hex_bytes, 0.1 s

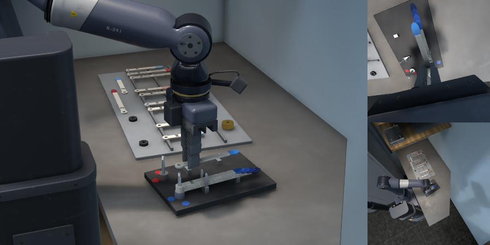R 7 533 963, 0 100 0, 43 0 -90, 11. Base. Camera 1402, 0 43 90, 100 1 0

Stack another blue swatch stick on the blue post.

7F580281F800800800FFF800800800
